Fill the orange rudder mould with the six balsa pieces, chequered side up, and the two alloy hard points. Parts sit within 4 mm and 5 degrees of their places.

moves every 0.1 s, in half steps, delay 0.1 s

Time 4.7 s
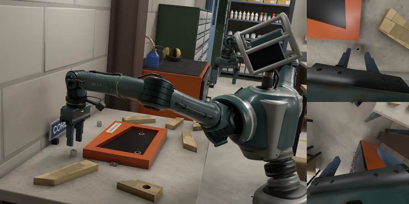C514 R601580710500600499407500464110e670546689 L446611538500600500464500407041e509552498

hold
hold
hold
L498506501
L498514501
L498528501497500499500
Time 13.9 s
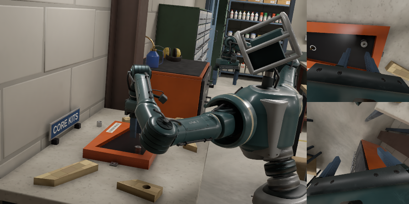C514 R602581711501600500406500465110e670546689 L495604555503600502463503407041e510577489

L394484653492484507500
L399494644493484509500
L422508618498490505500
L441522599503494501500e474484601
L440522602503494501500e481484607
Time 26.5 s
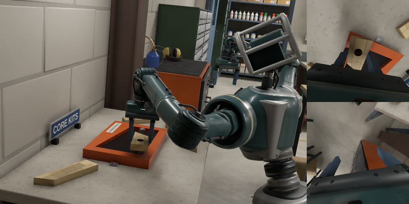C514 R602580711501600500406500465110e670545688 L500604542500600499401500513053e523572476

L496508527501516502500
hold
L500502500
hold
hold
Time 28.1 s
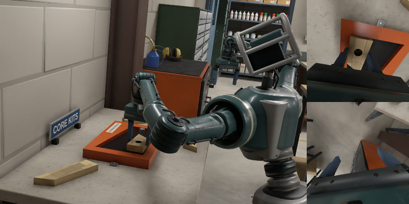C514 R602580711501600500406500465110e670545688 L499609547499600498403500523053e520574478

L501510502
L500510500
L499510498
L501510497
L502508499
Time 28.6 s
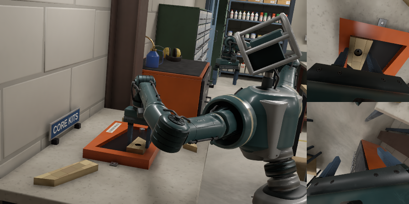C514 R602580711501600500406500465110e670545688 L499612547499600498403499523053e521573477

L500506500
L500504500
L500502500
hold
hold
L500500500500500500510
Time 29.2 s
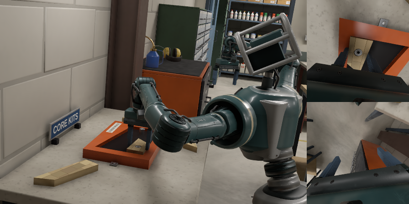C514 R602580711501600500406500465110e670545688 L500613547499600498403500524053e522573477

L500500500500500500509
hold
hold
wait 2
L500490500
L501478502
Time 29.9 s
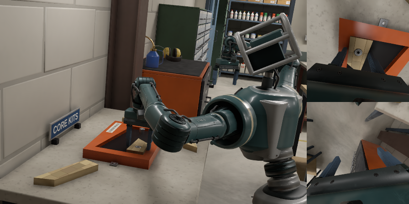C514 R602580711501600500406500465110e670545688 L500613547499600498403500524062e522573477

L504458509
L509446516500500500504
L513458523
L518482527500498500500
Re502500499 L518494529e472510531
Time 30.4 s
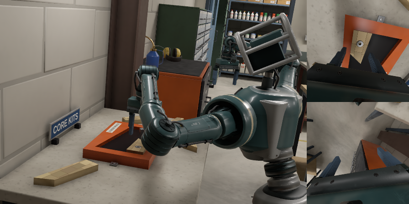C514 R602580711501600500406500465110e670545688 L502603551499600499403499523066e513580485

L518496529e477502529
L518494529500498500500e477496529
Re502496499 L520496533e476496531
Re499498498 L534498557499498498500e460494557
L553500589502496499500e441496595
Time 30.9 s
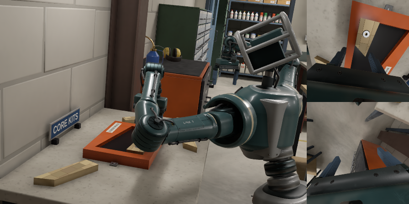C514 R602581711501600500406501465110e670545688 L507602559499600498402500522066e508579491

Re499498498 L565502607500496500500e439478615
Re499506503 L569504612501496497500e451454619
L566504611501494497500e467438617
L565506612502494499500e477448626
L567512613502496499500e486468637
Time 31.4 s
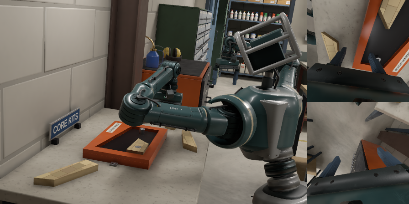C514 R602580711501600500406500465110e670545688 L523603587499600498402500518066e495571519

L567514613502496499500e498478639
L565516614501494497500
L568516615
L568518615504496499500
L566518616504494499500
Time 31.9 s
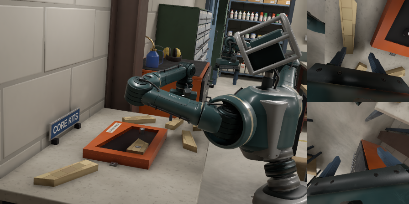C514 R602580711501600500406500465110e670546688 L543607619499600498401499514066e498565562

L566516616
L566516616502496499500e561498609
L565514614502496499500e568498600
L561510609504494499500e573498589
L548506586
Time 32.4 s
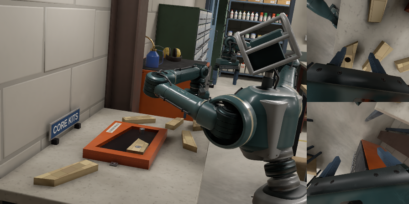C514 R602580711501600500406500465110e670546688 L558610645499600498400499509066e511564585

L530504559
L515504531
L505502513
hold
hold
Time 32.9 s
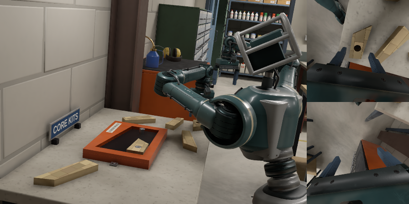C514 R602580711501600500406500465110e670546688 L564611656500600499400500508066e521564596

hold
L500506500
L500514500
L502526499498498501500
L502534499
L503528501
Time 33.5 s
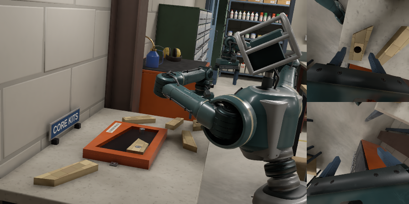C514 R602580711501600500406500465110e670546688 L565616656500600499400500507066e521567596

L501518502500500500473
L500508500
L500504500
hold
hold
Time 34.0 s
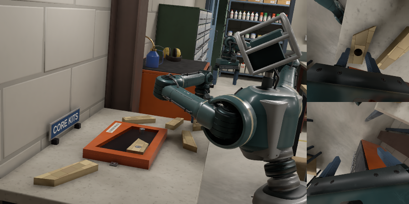C514 R602580711501600500406500465110e670546688 L565619656500600499400500507045e521568596

hold
L499492498500500500494
L496480495
L480454482502502499500
L460432464500504500500e469462461
L436426444500506500500
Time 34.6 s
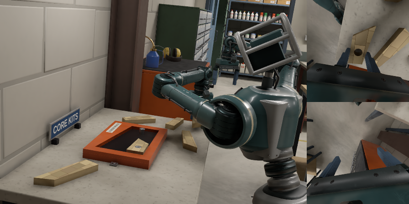C514 R602581711501600500406500465110e670546688 L561610652500600500400500509044e517564592

L423438427500508500500
L413464419500510500500
L410486416498510501500
L410498416498508501500e444510400
L410502416498508501500e452512397
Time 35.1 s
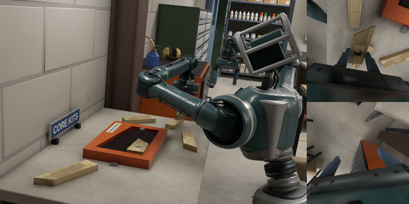C514 R602581711501600500406500465110e670546688 L539601632500600500401500516044e501562569

L408506416498510501500e459518394
L409510418498510501500e468520394
L411512417498508501500
L411512417500508500500
L413514419500508500500
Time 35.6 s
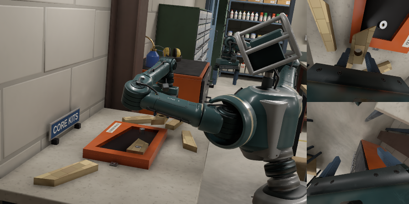C514 R602580711500600500406500465110e670546688 L517603612500600500403500524044e494567547

L418514425498508501500
L439510445498506501500
L461506466500504500500
L481502484
hold
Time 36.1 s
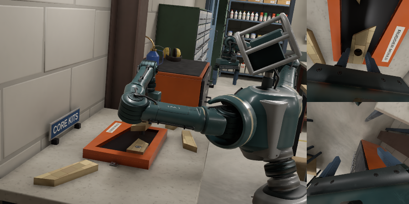C514 R602580711501600500406500465110e670546688 L501606597500600500404500529044e494572526

L500502500
hold
hold
hold
L500500500498500501500
L502504499496500501500
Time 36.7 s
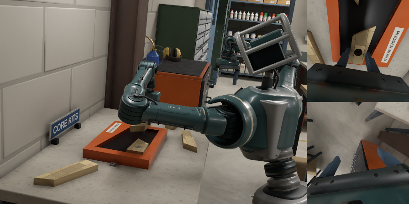C514 R602580711501600500406500465110e670546688 L501606597500600499404500529044e494572526

L503506501
L503508501
L500508500
hold
L500506500
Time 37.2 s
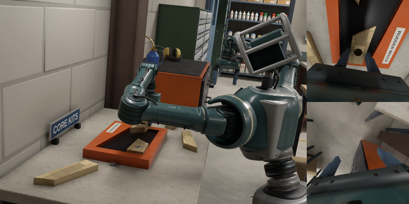C514 R602580711501600500406500465110e670546688 L501608597499600498404500529044e493573526

L500508500
L499510498
L497510499
L498510501
L500510500
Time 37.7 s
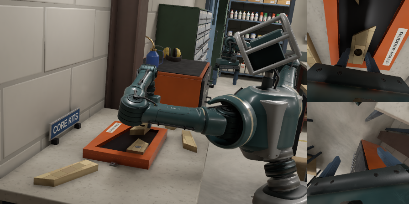C514 R602580711501600500406500465110e670546688 L501610597499600498404500529044e493574526

L503510501
L501510502
L500510500
L500508500
hold
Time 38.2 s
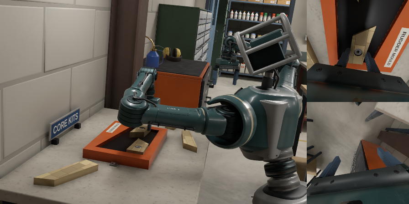C514 R602580711501600500406500465110e670546688 L501613597499600498404500529044e493575526

hold
L500500500
hold
hold
L500500500500500500510
L500500500500500500509
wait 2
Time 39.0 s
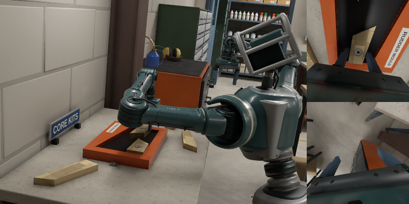C514 R602580711501600500406500465110e670546688 L501613597499600498404500529054e493575526

hold
hold
L500490500e501486497
L499478498500498500500e501486497
L495456493500494500500e502482499
L491444482500484500517e505472491
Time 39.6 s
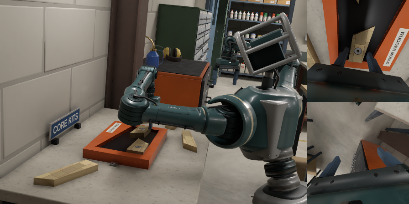C514 R602581711501600500406500465110e670545688 L501610597499600498404500528053e494573525

L478454457500464500500e510478461
L465474430500444500500e516496433
L453490411500428500500e523508413
L448498404500420500500
L447502401500418500500
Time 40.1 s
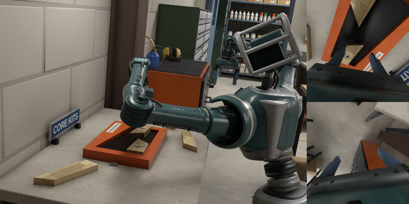C514 R602580711501600500406500465110e670546688 L493601581500600498401500484070e497570513

L447504401500418500500
L447506401500418500500
L447510401501418502500
L447512401501418502500
L447514401500416500500
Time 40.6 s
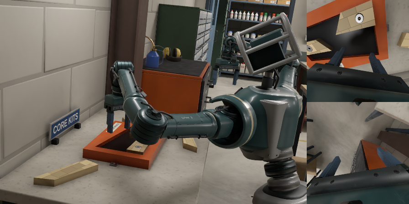C514 R602580711501600500406500465110e670546688 L478604552500600500445500416070e509576490

L447516401500418500500
L447516401498418501500
L446516399498418501500
L446516399501418502500
L447516401501418502500
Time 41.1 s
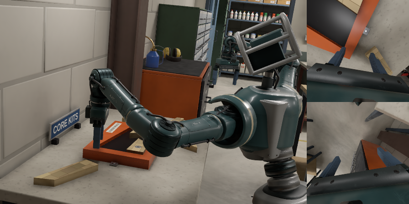C514 R602580711501600500406500465110e670546688 L464608526501600500517500401070e518579480

L447514401499418503500
L448512403498422501500
L451510410498426501500
L462506433498444501500
L476504458499464503500
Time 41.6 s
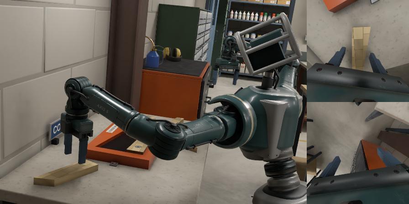C514 R602580711501600500406500465110e670546688 L452611502501600499575499434070e519579479

L488502481499484503500
hold
L498500501500500500500
hold
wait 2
L503506501
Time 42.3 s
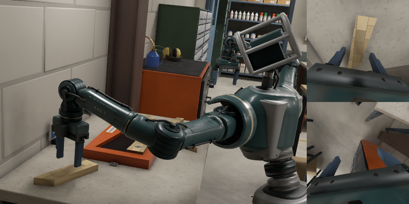C514 R602580711501600500406500465110e670545688 L451611499500600499580500439070e519579479

L503514501
L504528499501500497500
L503536501
L502532499
L500518500500500500473
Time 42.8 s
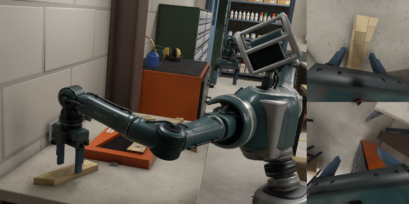C514 R602580711501600500406500465110e670545688 L451617500501600500580499439070e520579478

L500508500
L501504502
L500502500
hold
hold
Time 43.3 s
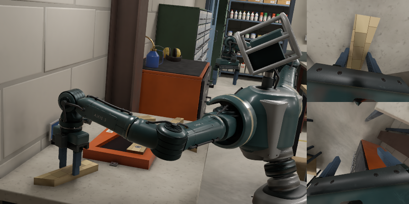C514 R602580711501600500406500465110e670545688 L451619499501600500580499439049e521579477

hold
L501492502500502500500
L501480504500506500500
L509452516500520500500
L517434526500534500500
L521438530500540500500
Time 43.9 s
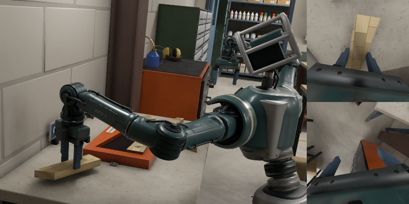C514 R602580711501600500406500465110e670545688 L452612502501600500573499432049e520579478

L521458530500540500500
L519470531500540500500
L520472533500542500500
L528480543500556500500
L536490557500574500500
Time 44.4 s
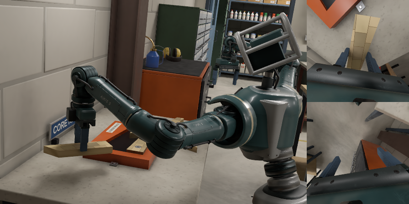C514 R602580711501600500406500465110e670545688 L458602510501600500543499409049e518578479

L541498565500584500500
L543500569500588500500
L542502567499588498500
L544504566499588498500
L544506566499586498500
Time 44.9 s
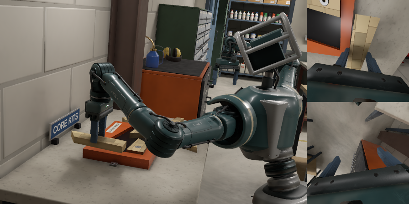C514 R602580711501600500406500465110e670545688 L469602529500600499460499408049e517578481

L542508567502586499500
L541508565502588499500
L541510565500588500500
L542510567500588500500
L542510567500586500500
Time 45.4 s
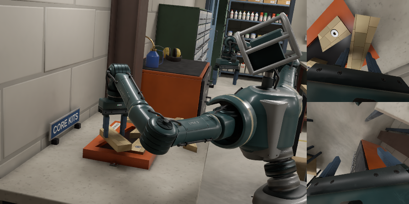C514 R602580711501600500406500465110e670545688 L480604546500600499407499464049e513578485

L541508563499584498500
L539508560499580498500
L532506547500564500500
L522504532500544500500
L510502515500522500500
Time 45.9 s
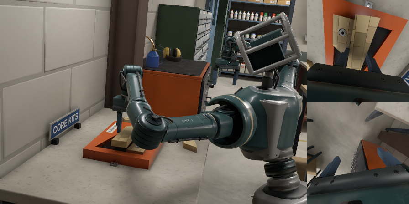C514 R602580711501600500406500465110e670545688 L489606559500600499403500523049e507578492

L502500506
hold
hold
L500500500
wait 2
L502504499
L501508497
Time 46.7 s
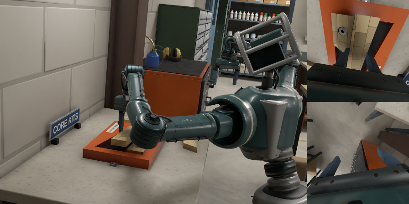C514 R602580711501600500406500465110e670545688 L490606561500600499404500529049e506578493

L501510497
L499510498
L501508502
L501506504
L501506504
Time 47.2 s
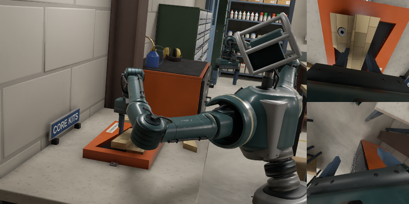C514 R602580711501600500406500465110e670545688 L490608560500600499404500529049e507579492

L501506504
L503508503
L503510501
L500510500
L499508498
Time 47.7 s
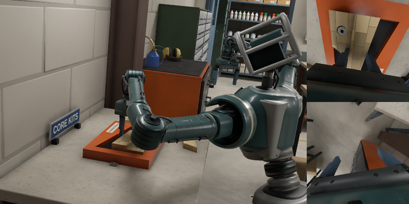C514 R602580711501600500406500465110e670545688 L490611561500600499404500529049e507579493

hold
L500504500
hold
L500502500
hold
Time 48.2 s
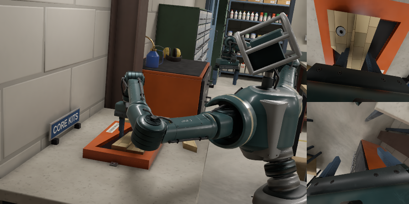C514 R602580711501600500406500465110e670545688 L490612561500600499404500529049e507579492

hold
L500500500501500502510
L500500500501500502509
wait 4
L500490500
L501476502
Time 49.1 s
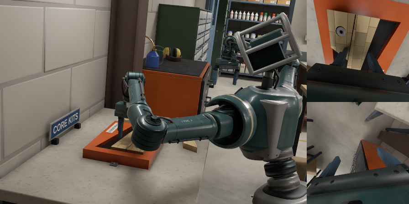C514 R602580711501600500406500465110e670545688 L490612561499600499404499529058e507579492

L501460508500494500500
L501450519500484500513
L501460545500466500500
L503480572499446498500
L504496591499430498500e462478578
